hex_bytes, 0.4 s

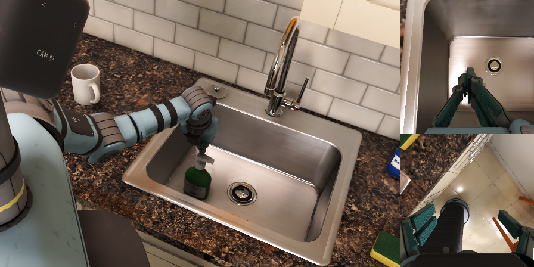R 412 662 266, 0 100 0, 36 0 -93, 120. L 94 866 880, 16 92 35, 92 -1 -40, 0. Camera 1789, 7 68 73, 99 -10 0

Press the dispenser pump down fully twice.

8008008008008008000007D47F786C800800800F54
